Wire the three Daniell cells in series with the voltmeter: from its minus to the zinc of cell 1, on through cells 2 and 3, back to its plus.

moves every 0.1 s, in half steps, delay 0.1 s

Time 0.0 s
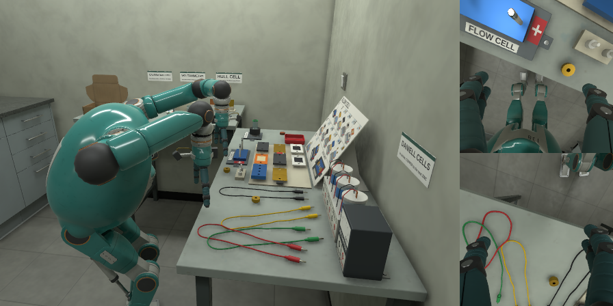C521 R478610455500600500478500598126t500425646i512574647m488574647e425567405 L491610550500600500522499402126t500575645i512426647m488426647e464563620

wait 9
R501500497497500499500t500501500i500499500m500499500 L500498500
R500502482488506499500t500509500i500491500m500491500 L498488505
R498502465476512497500t500512500i500488500m500488500e507506501 L497472513
R499498440454522490500t500511500i500489500m500489500 L496448522
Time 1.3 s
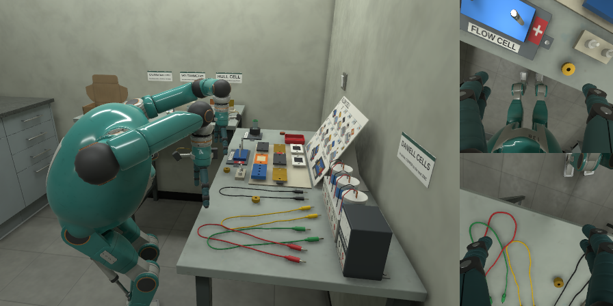C521 R478610451501600490483510598116t500433646i512566647m488566647e426568405 L490607552500600500522499402126t500575645i512426647m488426647e464561621

R507490425443532480500t500508499i500490499m500490499 L494426532
R531484442451534462500t500507500i500489500m500489500 L492414538e468440521
R558478468465532444500t500506500i500489500m500489500 L491412540e463434519
R571468484476530431500t500506500i500488500m500488500 L490416546e458438524
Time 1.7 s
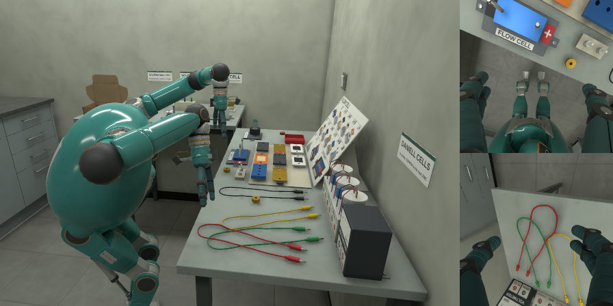C521 R485607438520587454515543589094t500442646i512553647m488553647e429567406 L489589560501600499522499402126t500575645i512426647m488426647e457550625

R572462495485526427500t500507500i500489497m500489497 L489426553e460452527
R552468500491518444500t500508500i500489493m500489493 L491452543e470470524
R530480501499510467500t500508500i500488487m500488487 L493482530e480484519
R521486501500506478500t500508497i500488486m500488486 L497492524e483486515
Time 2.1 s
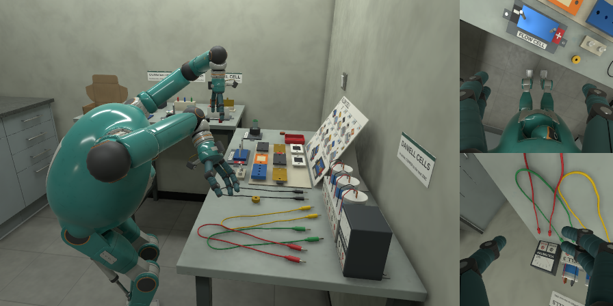C521 R497600437545570444545536581070t500450646i512538640m488538640e431567407 L486578569501600499522499402126t500575645i512426647m488426647e450542631

R516486501501506479500t500509494i500489490m500489490 L497494524e484490517
R517486503501506479500t500509490i500490495m500490495 L494494523e488494515
R517484503501506479500t500511488i500490499m500490499e506506499 L494492523
R518486500501506479500t500511489i500495500m500495500e511516499 L496492522
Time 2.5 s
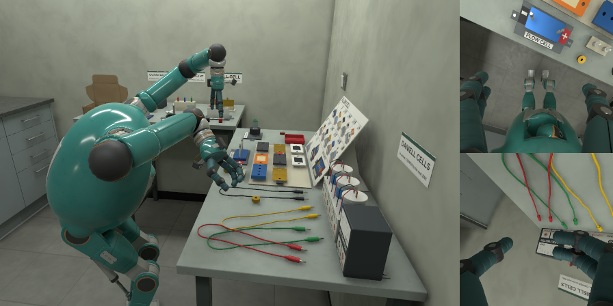C521 R501596437553562442554528579045t500463637i512525631m488525631e433567407 L485576574501600499522499402126t500575645i512426647m488426647e447541635

R518486500499504480500t500509493i500495500m500495500e515524499 L495492525
R519488502499502485500t500507497i500496500m500496500e520528499 L495496525
R520488503500502487500t500506499i500496500m500496500e521524501 L494498528
R521486503500502487500t500505500e521524503 L494498528
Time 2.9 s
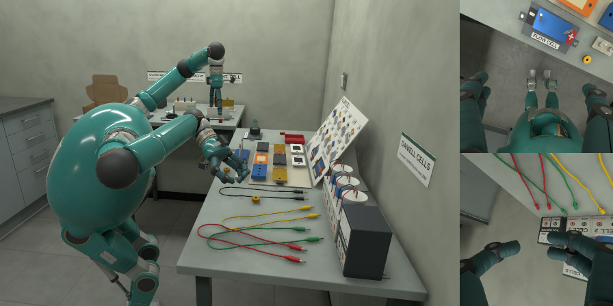C521 R506593437559555440560521578030t500473629i512520631m488520631e436572407 L484575580501600499522499402126t500575645i512426647m488426647e444541639

R520488503501502488500t500503500i500500499m500500499e521522503 L494498528
R520488503501500488500t500505499i500498499m500498499e519522502 L494498528501500502500
R521488503500500487500t500502500i500499500m500499500e519524502 L494496528
R525496505503502492500t500503499i500498500m500498500e524522503 L494498532
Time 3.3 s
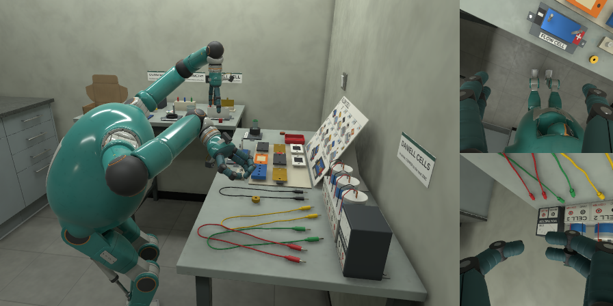C521 R511591438563549440562515577023t500478629i512518630m488518630e441577408 L483575586500600500522500402126t500575645i512426647m488426647e442542643

R531506511508502498500t500507497i500494498m500494498e532516510 L492496542
R536512513510502502500t500502500i500499500m500499500e534518510 L491496552
R537516515512500505500t500501501i500502501m500502501e536520513 L490496555
R534524523514500513500e542516517 L489496553e466502531
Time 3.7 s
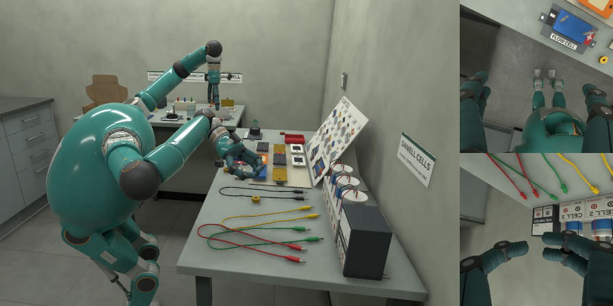C521 R518593441562554443563510577018t500481628i512516630m488516630e448581410 L481574597500600500522500402126t500575645i512426647m488426647e436544650

R534534532517498520500e548512523 L487494554e461494529
R533536539518498522500e549510525 L487494554e463498528
R529538544518496527500e549506529 L489496553e469506527
R521536554517494534500e549492534 L491496552e474510524
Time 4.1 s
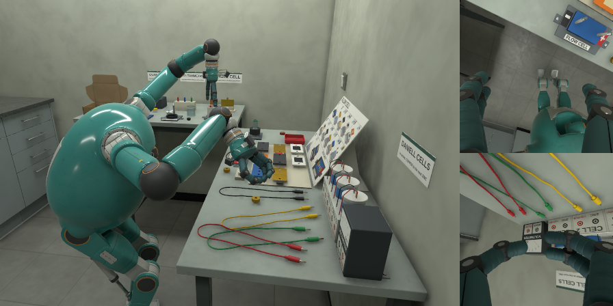C521 R525601449551571452560511579021t500481629i512518631m488518631e459583416 L478573609500600500522500402126t500575645i512426647m488426647e428544657

R516532562517492538500e550482537 L490496550e473508523
R511530566518490540500e550482540 L490496550e484502513
R504520574517482547500e548472545 L491496540e488500508
R494510584516470557500e551458555 L493498530e484506513
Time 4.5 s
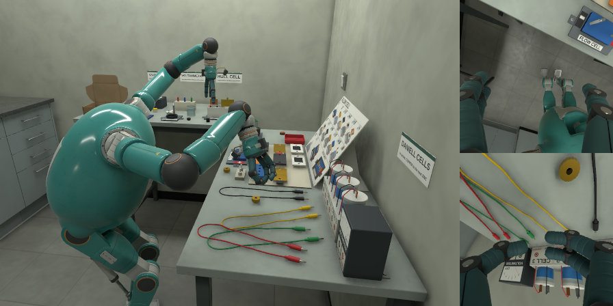C521 R526608465528590466547518586021t500481629i512518631m488518631e471579426 L476572619500600500522500402126t500575645i512426647m488426647e423546661

R500494606525460548500e544452556 L496498518e488504508
R517484626541458531500e536454553 L497500508e497504504
R520482604539470516500e524468539
R513486565525484505500e514486522
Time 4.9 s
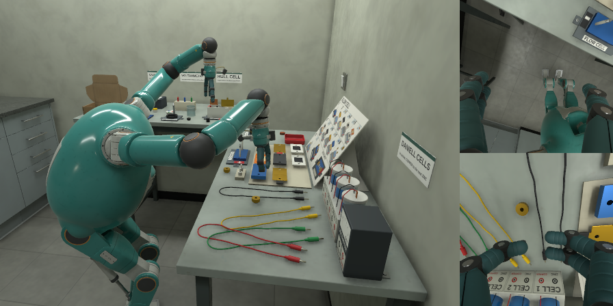C521 R528606489508599493518506598021t500481629i512519631m488519631e479570437 L475572622500600500522500402126t500575645i512426647m488426647e421547662

R507494530513492500500
hold
R502498499
hold
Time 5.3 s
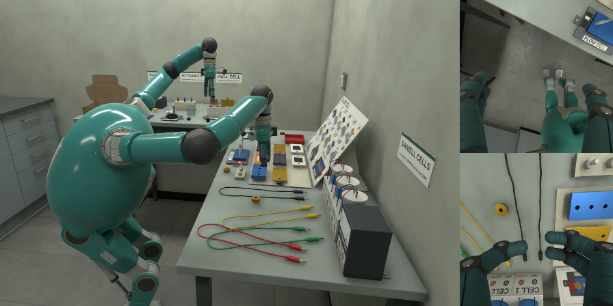C521 R529605493508600499514500599021t500481629i512519631m488519631e479569438 L475572621500600500522500402126t500575645i512426647m488426647e421547662

R500500500
B503497500
B510490500
B518482500
B525476500
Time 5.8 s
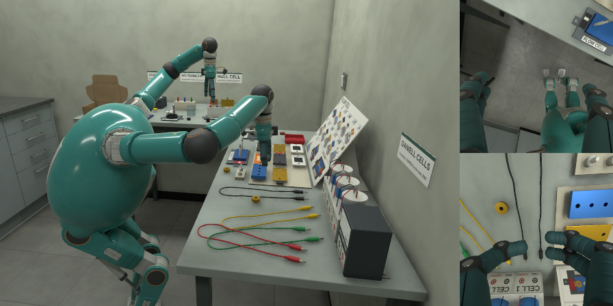C521 R531604492509600499514500599021t500481629i512519631m488519631e484569435 L477572620500600500522500402126t500575645i512426647m488426647e426547659

B529472500
B529470500
B526473501
B521479501
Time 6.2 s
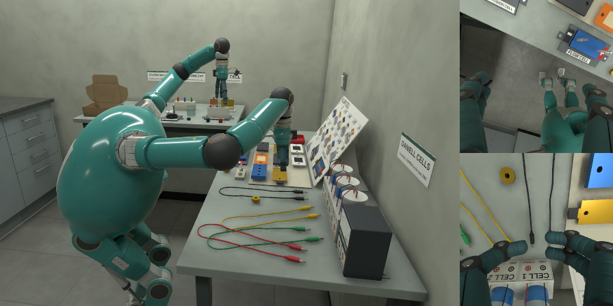C521 R547605482508600499514500599021t500481629i512518631m488519631e499570426 L493572610500600500522500402126t500575645i512426647m488426647e441547650

B514486500
hold
hold
hold
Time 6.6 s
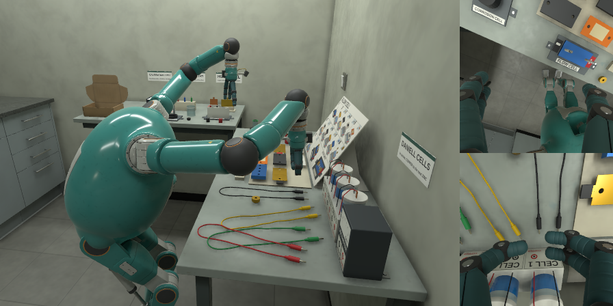C521 R553605478508600499514500599021t500481629i512519631m488519631e504570423 L500572606500600500522500402126t500575645i512426647m488426647e445547647

hold
hold
hold
hold
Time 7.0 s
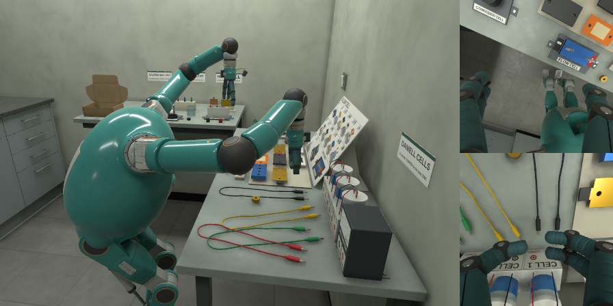C521 R553605478508600499514500599021t500481629i512519631m488519631e503570423 L499572606500600500522500402126t500575645i512426647m488426647e445547647

hold
R502516499
R508538498
R513568498
